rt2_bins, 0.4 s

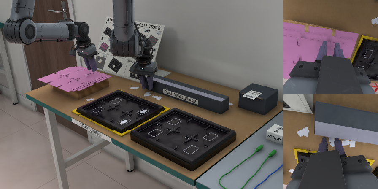R 376 32 35, 13 5 -99, 35 -94 0, 24. L 268 299 101, 20 0 -98, 0 -100 0, 24. Base. Camera -727 -1087 732, 62 66 -42, 70 -71 -7

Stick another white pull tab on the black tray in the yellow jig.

0 128 128 123 128 128 127 191 128 128 128 128 128 128 189 128 128 128
